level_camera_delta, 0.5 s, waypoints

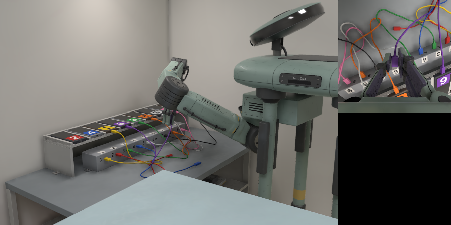R -8 423 1598, -19 98 -11, -81 -22 -54, 16. Base. Camera 570, 0 23 97, 100 2 0

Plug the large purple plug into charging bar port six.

R497544506497468503493 B500500500
